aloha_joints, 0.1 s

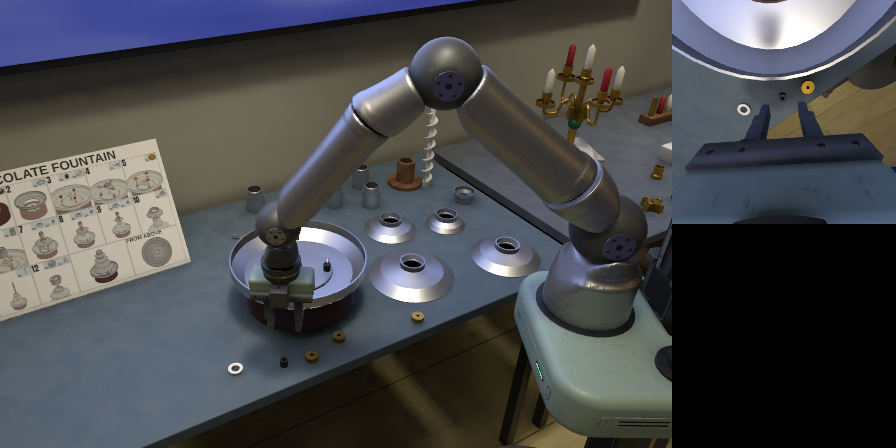R joints 1 43 -2 100 0 37 91, 572 -26 99, -1 -2 -100, -100 7 1, 40. Torso joints 505. Base. Camera 476 828 874, 0 -84 -54, -100 -1 1
[0.013, 0.753, -0.036, 1.744, 0.002, 0.652, 1.596, 0.37, 0.505, 0.000, 0.000, 0.000]

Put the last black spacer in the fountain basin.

[0.006, 0.831, -0.033, 1.724, 0.038, 0.591, 1.629, 0.37, 0.505, 0.000, 0.000, 0.000]
